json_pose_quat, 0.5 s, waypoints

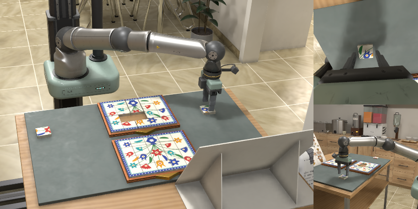R 582 449 49, 0 0 -100, 100 -5 0, 58. Base. Camera 2056 -269 1069, -80 27 -54, 30 95 5
{"arm": {"position": [0.582, 0.449, 0.049], "rotation": [0.000, 0.725, 0.689, 0.000], "gripper": 0.058}, "base": [0.000, 0.000, 0.000]}

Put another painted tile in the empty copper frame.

{"arm": {"position": [0.582, 0.450, 0.033], "rotation": [0.000, 0.725, 0.689, 0.001]}}
